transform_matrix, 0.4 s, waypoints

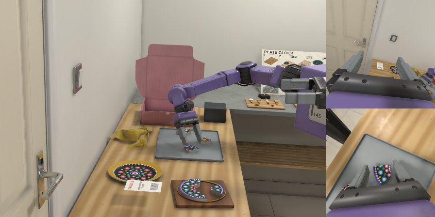R 359 -495 55, -3 58 -82, 100 6 0, 68. L 528 159 440, 78 -62 -7, -61 -78 12, 94. Camera 1474 1046 742, -51 -81 -28, -85 52 4
right matrix: -0.046 0.998 -0.033 0.359 0.815 0.056 0.577 -0.495 0.578 -0.001 -0.816 0.055; gripper: 0.068
left matrix: 0.127 -0.610 0.782 0.528 0.049 -0.784 -0.619 0.159 0.991 0.117 -0.070 0.440; gripper: 0.094

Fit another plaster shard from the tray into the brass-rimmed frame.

right matrix: -0.056 0.998 -0.040 0.358 0.823 0.069 0.564 -0.497 0.565 -0.001 -0.825 0.029
left matrix: 0.127 -0.608 0.784 0.528 0.050 -0.785 -0.617 0.160 0.991 0.118 -0.070 0.440
